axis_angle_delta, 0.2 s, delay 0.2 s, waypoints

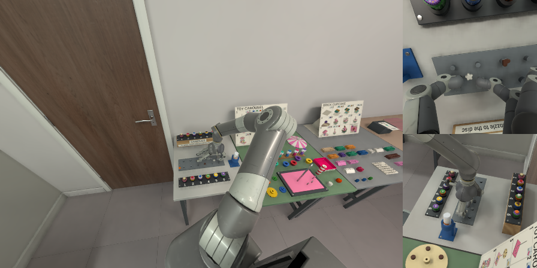R 495 -313 20, 2 4 -100, 56 83 4, 24, tips 0 -25 158, 30 123 159, 0 22 160, -30 124 157. Camera 11 111 825, 64 -41 -66, -54 -84 0

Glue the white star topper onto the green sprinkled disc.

position: 0.0 0.0 -1.0; rotation: -0.17 -0.18 -0.97 0.6; gripper: 1.2; thumb: 0.0 0.4 0.0; index: 0.0 0.3 -0.3; middle: 0.0 -0.8 0.0; ring: 0.0 -0.1 0.1
